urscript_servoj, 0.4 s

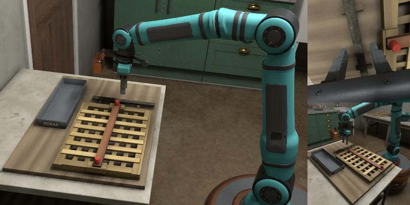R joints 24 8 102 0 70 -22, 664 -271 848, 0 1 -100, 4 100 1, 42. Camera 585 1082 1621, -3 -85 -52, -100 -1 8
servoj([0.4240, 0.1421, 1.7821, 0.0057, 1.2182, -0.3813])
rq_move(158)

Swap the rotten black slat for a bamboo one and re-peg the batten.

servoj([0.4322, 0.1500, 1.8044, 0.0026, 1.1815, -0.3537])
